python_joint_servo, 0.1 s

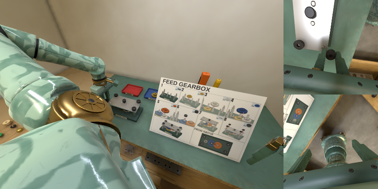R joints 123 18 -96 107 -101 102 -126, 410 -26 249, 0 0 -100, 0 -100 0, 110. L joints 62 135 -85 123 119 -66 130, 158 571 119, 0 1 -100, -81 -58 -1, 25. Torso joints 278. Base. Head 62 39. Camera 131 76 524, 37 69 -63, 88 -47 0
right.servo_j([2.146, 0.319, -1.682, 1.862, -1.756, 1.789, -2.194])
right.gripper.move(0.110)
left.servo_j([1.076, 2.353, -1.489, 2.151, 2.069, -1.149, 2.268])
left.gripper.move(0.025)
torso.move(0.278)
base.move(0.000, 0.000, 0.000)
head.move(1.082, 0.677)

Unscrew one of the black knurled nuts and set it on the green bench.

right.servo_j([2.148, 0.319, -1.681, 1.862, -1.756, 1.790, -2.194])
left.servo_j([1.194, 2.368, -1.584, 2.193, 1.991, -1.199, 1.846])
left.gripper.move(0.000)
torso.move(0.277)
